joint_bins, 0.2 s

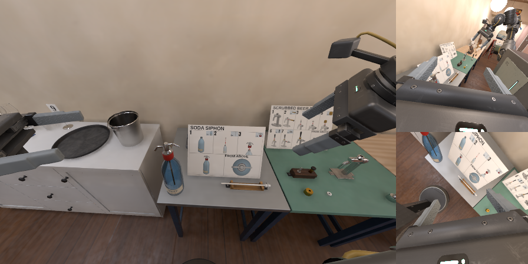R joints 7 130 46 144 -54 39 -45, 320 -282 514, 41 17 -90, 72 -66 20, 110. L joints 37 66 11 144 -42 27 -65, 343 203 544, 23 -97 -7, -97 -23 1, 110. Torso joints 842. Base. Camera 127 -12 699, 76 -10 -64, -14 -99 0

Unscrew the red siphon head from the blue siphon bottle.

136 125 130 133 128 133 133 255 123 131 138 134 131 129 135 255 128 168 128 133
